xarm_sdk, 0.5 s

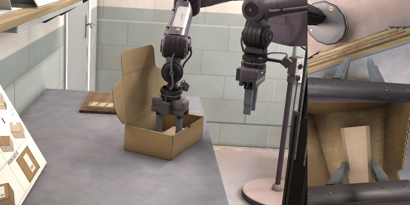R 497 37 898, 0 0 -100, -68 73 0, 55. L 344 258 1041, 0 0 -100, 70 71 0, 40. Base. Camera 1077 1451 1412, -34 -91 -26, -94 33 5
right.set_servo_cartesian([497.1, 37.3, 897.5, -180.0, 0.1, -136.8])
right.set_gripper_position(426)
left.set_servo_cartesian([343.7, 258.1, 1040.9, -179.9, 0.1, 135.3])
left.set_gripper_position(308)
base.move(0.0, 0.0, 0.0)

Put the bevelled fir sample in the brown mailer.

right.set_servo_cartesian([496.6, 37.6, 877.3, -179.9, 0.2, -136.8])
right.set_gripper_position(380)
left.set_servo_cartesian([343.6, 259.2, 1040.6, -179.9, 0.1, 135.3])
base.move(0.0, 0.2, 0.0)
